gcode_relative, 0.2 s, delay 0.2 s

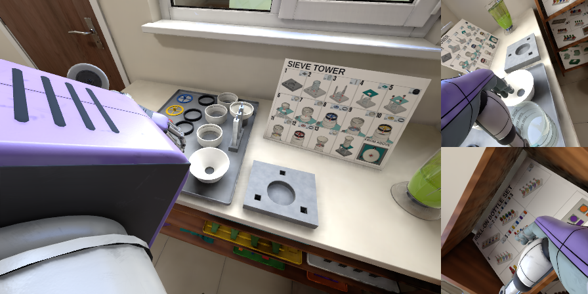R 264 -315 94, 98 21 0, 21 -98 0, 96, tips 15 -12 123, 21 106 124, 4 106 125, -13 107 122. L 238 432 131, 0 0 -100, -80 60 0, 96, tips 15 12 123, 21 -106 124, 4 -106 125, -13 -107 122. Base. Head 50 46. Camera 149 61 498, 45 53 -72, 76 -65 0

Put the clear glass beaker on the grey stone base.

T2 G91 G1 X0.0 Y0.0 Z0.0 A0.0 B-0.1 C-0.2 S96.0
